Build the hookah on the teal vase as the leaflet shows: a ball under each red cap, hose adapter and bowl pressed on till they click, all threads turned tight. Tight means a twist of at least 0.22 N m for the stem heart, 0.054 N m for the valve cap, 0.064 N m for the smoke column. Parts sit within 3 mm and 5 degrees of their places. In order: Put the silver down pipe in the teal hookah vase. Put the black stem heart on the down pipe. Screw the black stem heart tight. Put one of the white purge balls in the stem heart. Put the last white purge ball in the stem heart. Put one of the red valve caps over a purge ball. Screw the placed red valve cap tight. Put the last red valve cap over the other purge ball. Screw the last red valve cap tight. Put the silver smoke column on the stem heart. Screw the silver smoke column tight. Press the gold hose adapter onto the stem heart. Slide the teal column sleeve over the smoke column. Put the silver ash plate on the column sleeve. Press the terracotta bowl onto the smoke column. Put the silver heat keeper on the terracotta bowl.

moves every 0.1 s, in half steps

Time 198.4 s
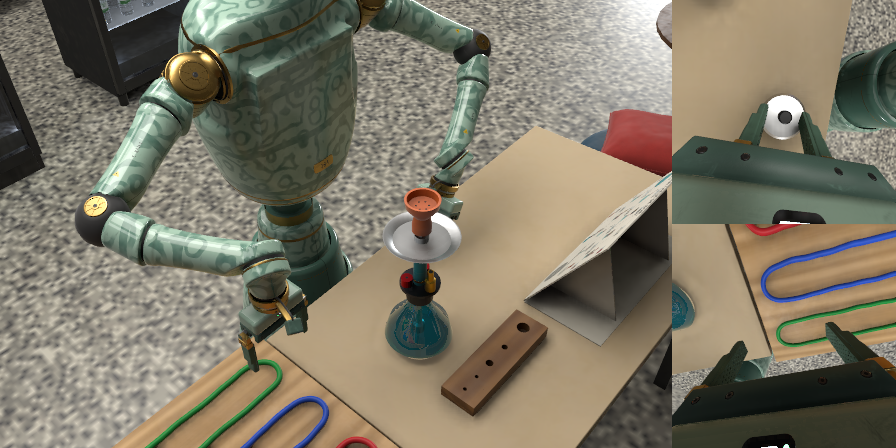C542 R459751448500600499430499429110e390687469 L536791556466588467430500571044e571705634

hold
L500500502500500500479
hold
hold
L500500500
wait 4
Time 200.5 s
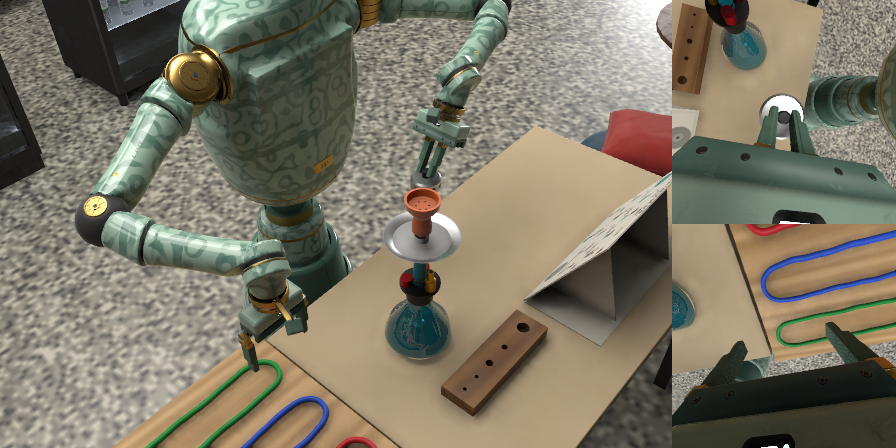C542 R459751448500600499430499429110e390687469 L535731549467589467429500571017e581677634

L491386456
L490390452
L490394444498500500500
L488398438
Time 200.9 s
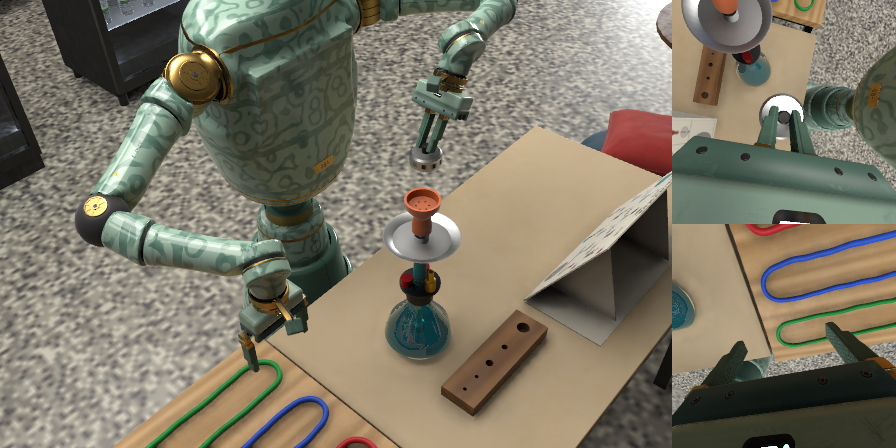C542 R459751448500600499430499429110e390687469 L533708539467589467430500571017e582664623

L488404430
L487410422
L485420414
L483430407
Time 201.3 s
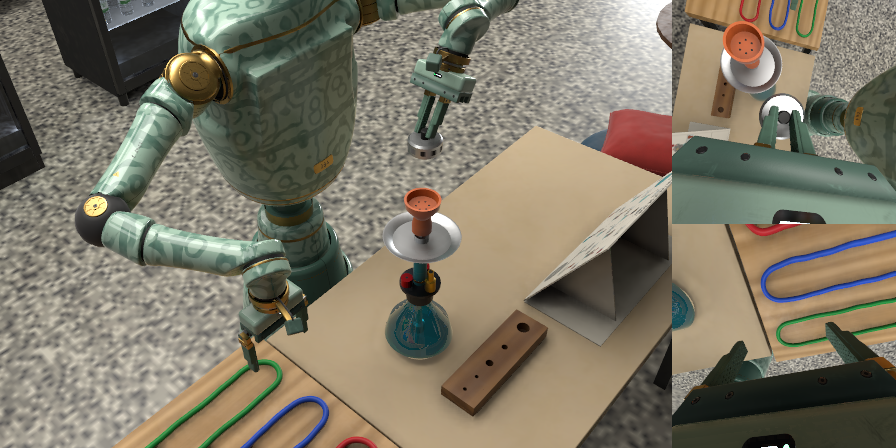C542 R459751448500600499430499429110e390687469 L530689523467589468430499571017e579653606

L481444399
L480460393e451470406
L480486389
L482508397
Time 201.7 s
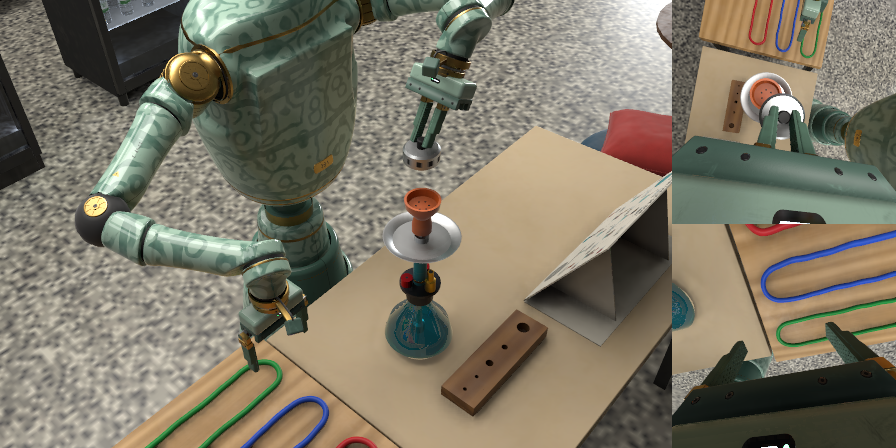C542 R459751448500600499430499429110e390687469 L526680500466589468430499572017e568647585

L487530424
L495538456
L499526484
hold
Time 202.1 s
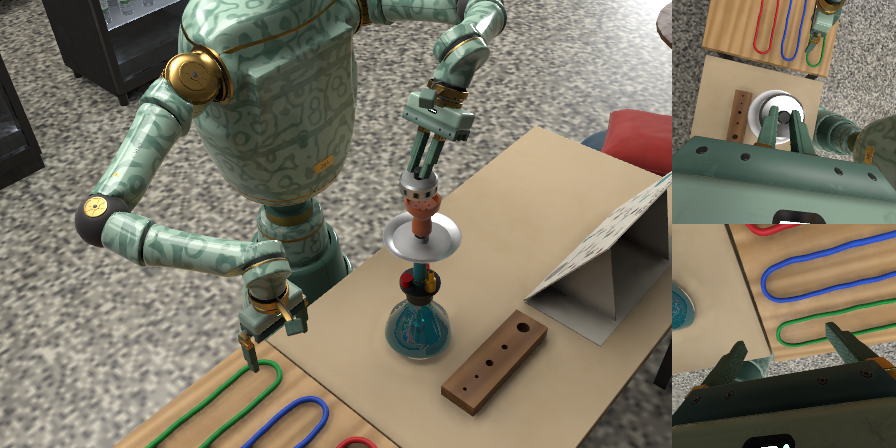C542 R459752448500600499430499429110e390687469 L524686489466588467430499571017e563651576

L500502502
hold
hold
hold
